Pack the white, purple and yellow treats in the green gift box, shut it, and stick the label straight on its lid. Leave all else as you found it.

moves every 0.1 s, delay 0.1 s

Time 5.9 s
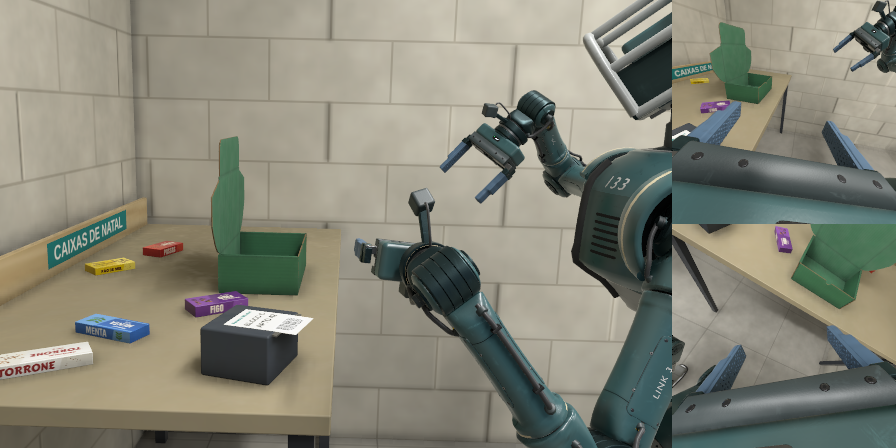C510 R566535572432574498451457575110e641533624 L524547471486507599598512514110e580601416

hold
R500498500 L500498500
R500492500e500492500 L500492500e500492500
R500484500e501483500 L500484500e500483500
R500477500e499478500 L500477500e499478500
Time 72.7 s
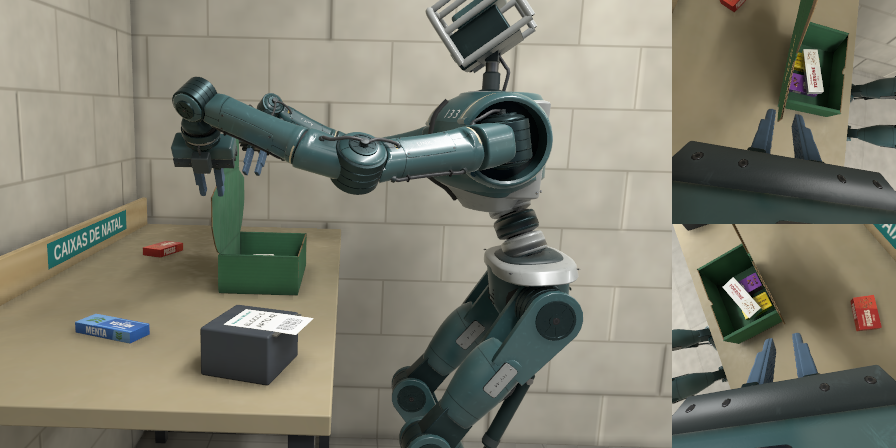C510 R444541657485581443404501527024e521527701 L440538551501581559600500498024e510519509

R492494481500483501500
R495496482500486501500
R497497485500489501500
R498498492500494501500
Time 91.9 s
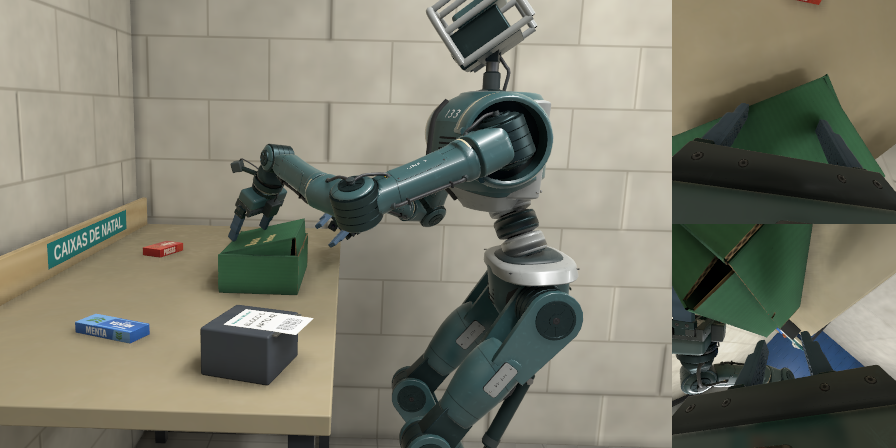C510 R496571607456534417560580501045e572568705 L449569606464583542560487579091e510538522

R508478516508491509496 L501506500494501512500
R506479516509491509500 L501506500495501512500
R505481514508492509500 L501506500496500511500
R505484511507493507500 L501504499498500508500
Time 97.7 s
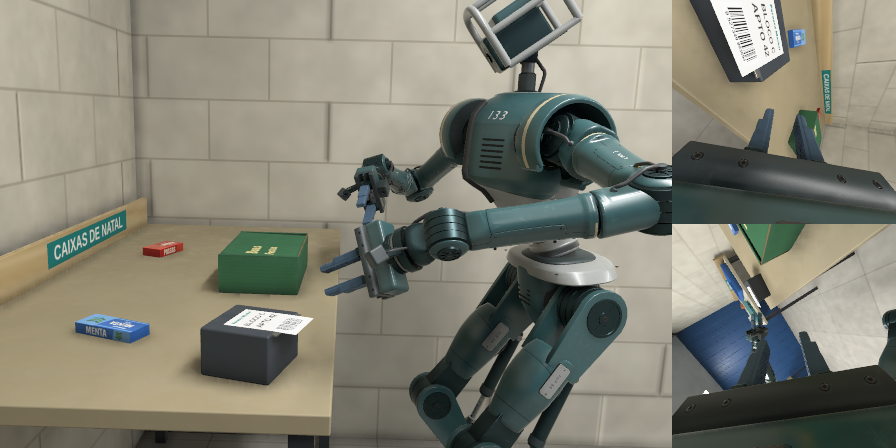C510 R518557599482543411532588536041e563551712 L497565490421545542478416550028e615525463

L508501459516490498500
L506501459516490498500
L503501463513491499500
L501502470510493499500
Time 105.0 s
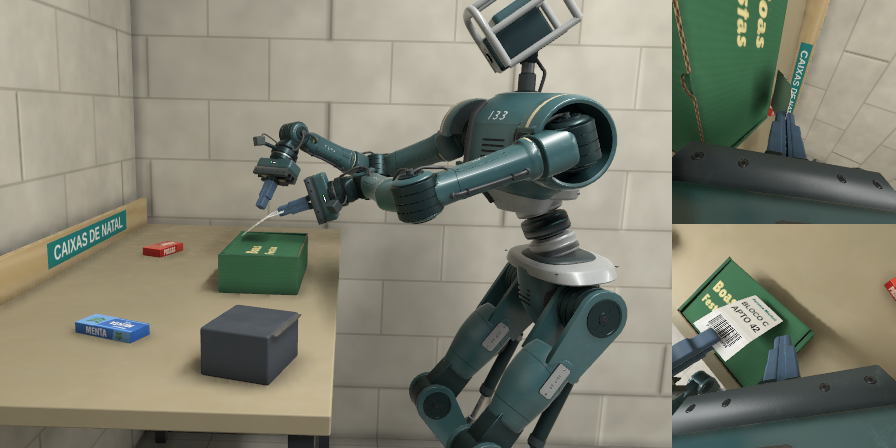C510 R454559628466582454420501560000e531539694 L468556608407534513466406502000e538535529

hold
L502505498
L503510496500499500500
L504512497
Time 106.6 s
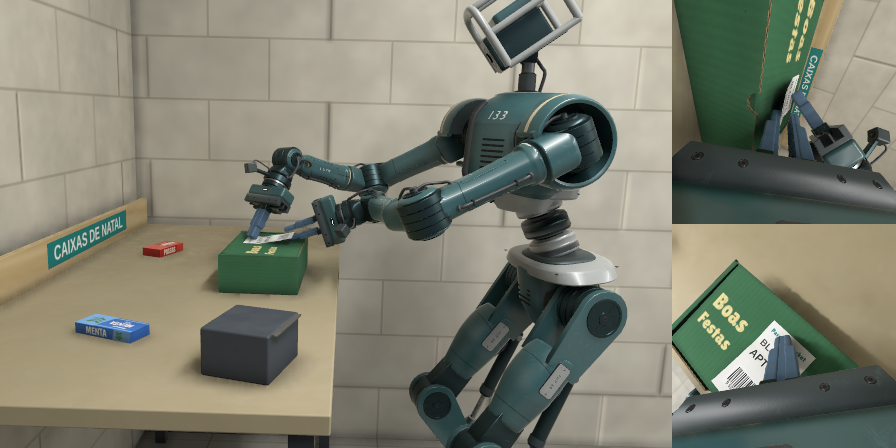C510 R452574607465582454421500561000e526546680 L472570607407534512466406501012e541543528

L500500500
L506500500
L513500499e500499496
L518496496500502500500
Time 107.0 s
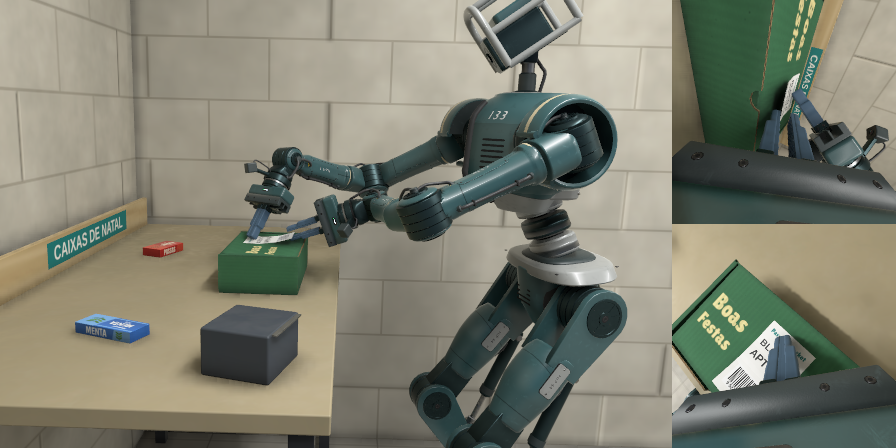C510 R452574607465582454421500561000e526546680 L475569607407534512466406501012e541543528

R500503500 L520490493499504499500
R500498500 L516484485496507494500
R504493500 L510478478494509490513
R517491500 L507474470495512491500
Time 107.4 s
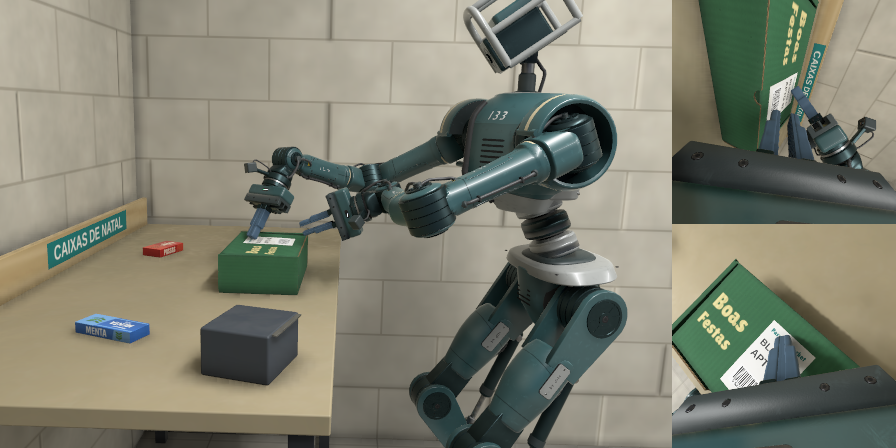C510 R452574607465582454421500561000e526545680 L482564602410540518461408508014e542540520

R529496500 L507473465498513493518
R523506499 L505473461502513499500
R510512499e507509502 L501474459505513505511e533481443
R502510500 L497478456506511507500e539485446
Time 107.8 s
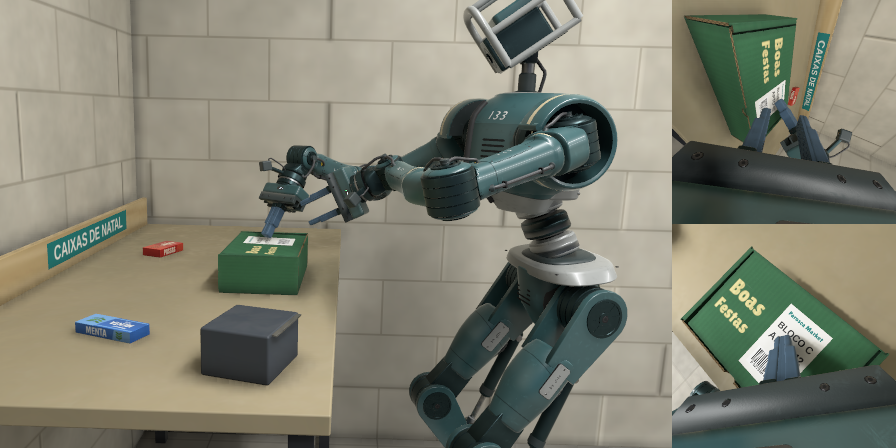C510 R461574606465582454421500561000e529547684 L485552587417545534458411517040e547528498

R501503500 L494480454505510506506e540485455
R501498500 L491485453504508504500e538483463
R504493500 L489488454503506503500e534480470
R517492499 L490491461
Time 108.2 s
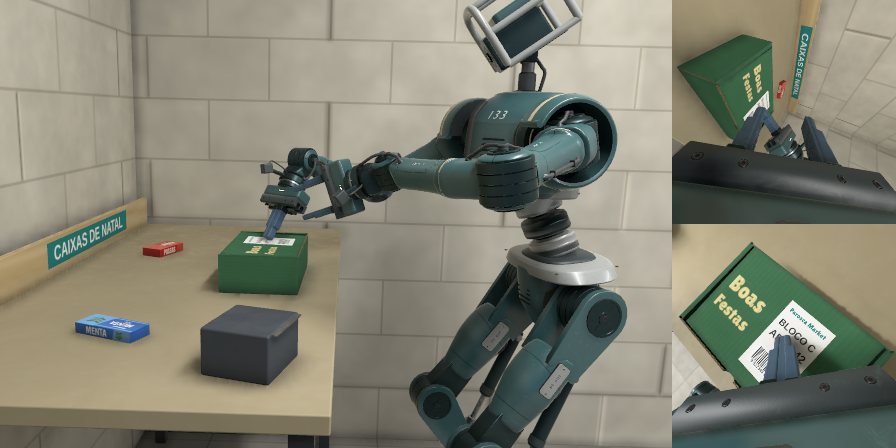C510 R462574606465582454421500561000e530548684 L482544566420535548468406515051e564521478

R529497499 L492493470500502501500
R522507500 L495497485
R510513500
R502510500 L499501500
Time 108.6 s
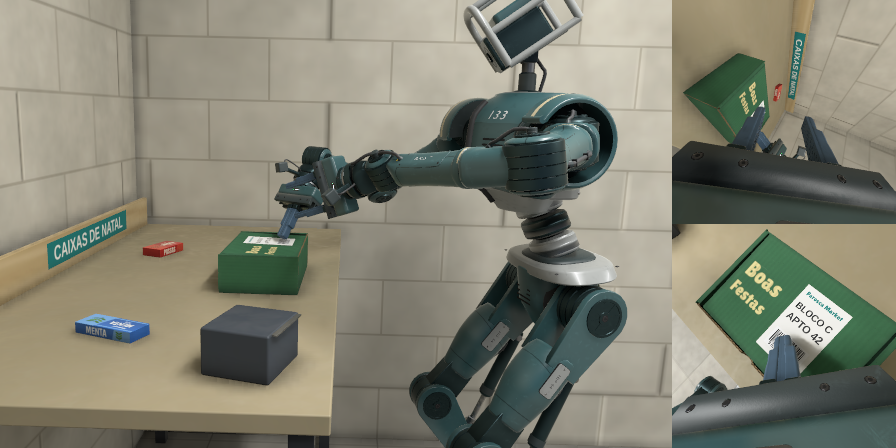C510 R471574606465582454421500561000e533549688 L479542556421534550470406516051e572515472

hold
R501505500501500499500
hold
hold
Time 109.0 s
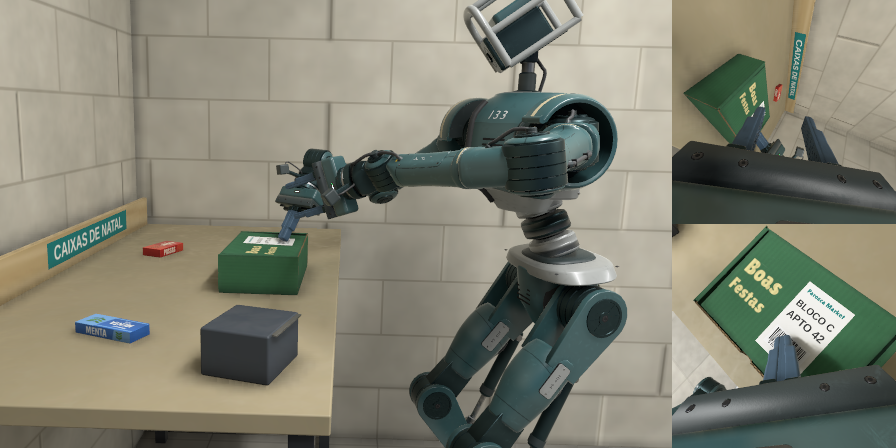C510 R471574606464581454421500561000e534550689 L479542556420534550470406516051e572515472

R503494506500500498500
R507484514499500497535
R511474523495502496500
R516474531493502495540
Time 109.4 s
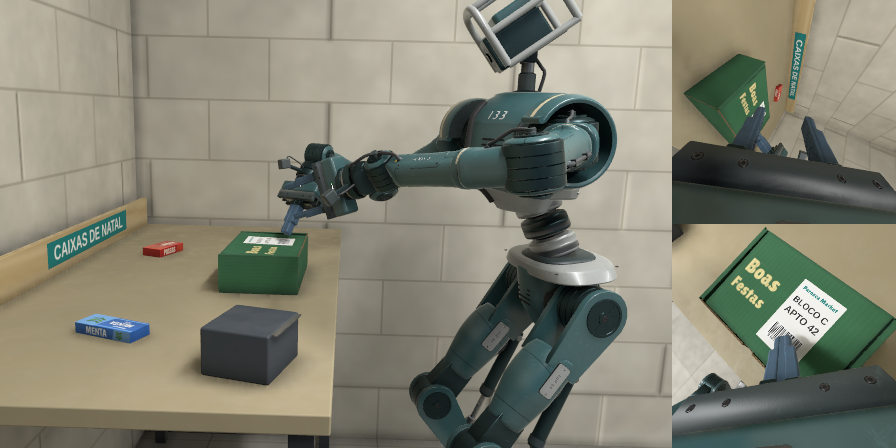C510 R473570610466582453421503562000e535548691 L479542556420534550470406516051e572515472

R518475538498500499540
R519476540506498504540
R517481535507498505540
R514488527503499502540
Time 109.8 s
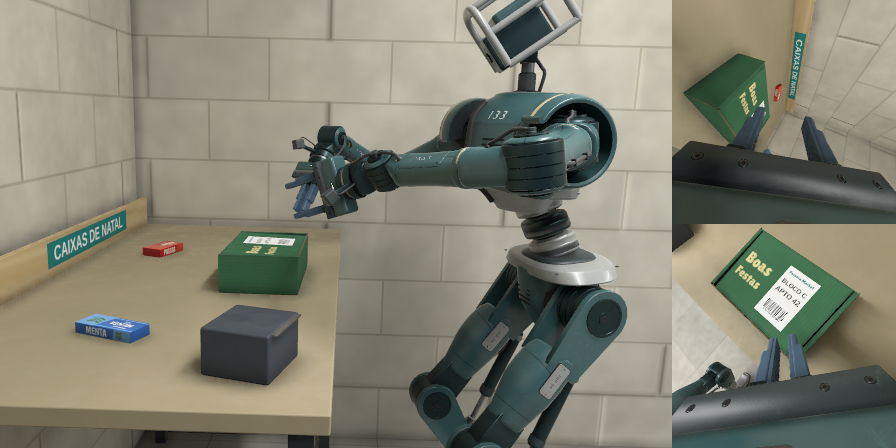C510 R481559626465582454421502562017e542541705 L479542556420534550470406516051e572515472

R508495515501499500538
hold
hold
hold
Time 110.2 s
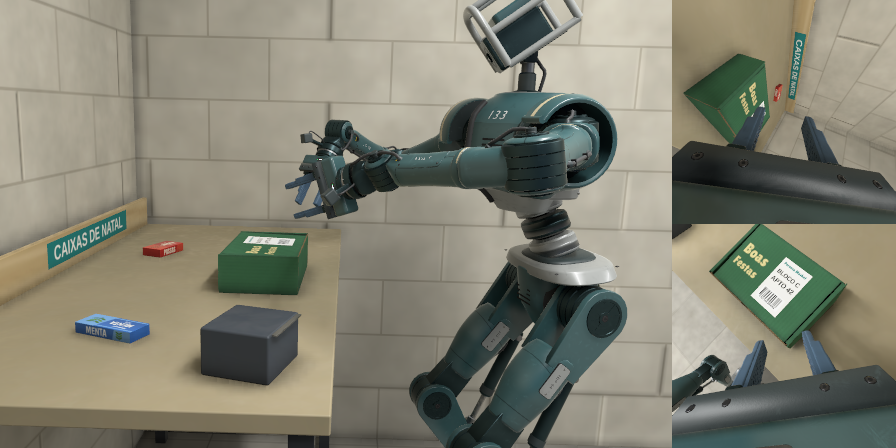C510 R484557632465582455421500561053e548536711 L479542556420534550470406516051e572515472

hold
hold
hold
hold
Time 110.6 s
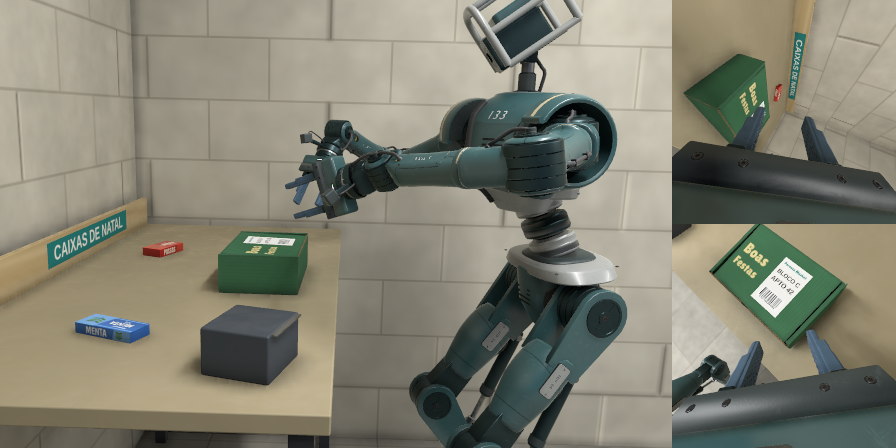C510 R484557632465582455421500561060e547537711 L479542556420534550470406516051e572515472

hold
hold
hold
hold
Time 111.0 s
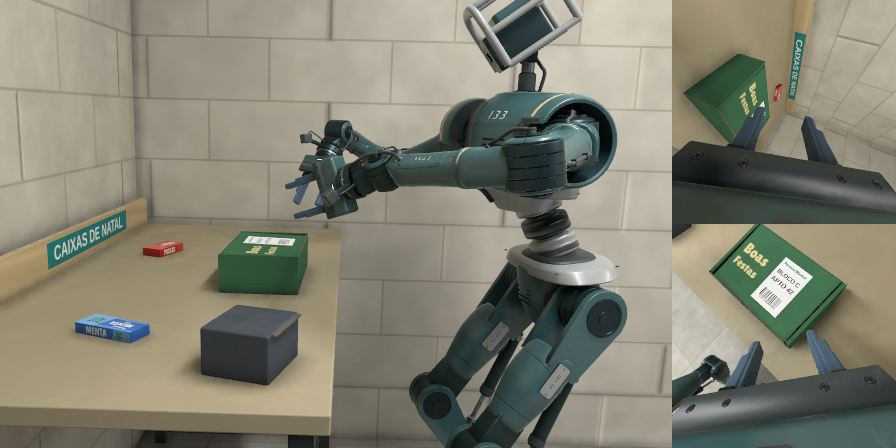C510 R483557632465582455421500561060e547537711 L479542556420534550470406516051e572515472

done
